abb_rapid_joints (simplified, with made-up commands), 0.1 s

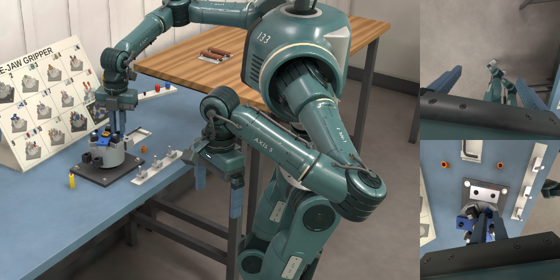R joints 89 23 -103 84 -90 77 162, 502 -87 122, 0 0 -100, -98 19 0, 15. L joints -44 66 64 135 91 -115 61, 232 420 238, -1 -1 -100, 58 -82 0, 110. Torso joints 482. Base. Camera 273 1456 945, -2 -87 -48, -100 1 3
T_ROB_R: MoveAbsJ [89.0,23.1,-102.6,83.9,-89.5,77.0,161.9], v10, fine, tool0;
T_ROB_R: g_MoveTo 14.6;
T_ROB_L: MoveAbsJ [-43.8,65.6,64.5,135.4,90.6,-115.2,60.7], v10, fine, tool0;
T_ROB_L: g_MoveTo 110.0;
Set_torso [481.6];
Set_base [0.0,0.0,0.0];

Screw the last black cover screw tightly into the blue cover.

T_ROB_R: MoveAbsJ [90.0,23.6,-102.0,84.7,-88.9,78.1,161.5], v50, fine, tool0;
Set_base [0.1,0.0,0.0];
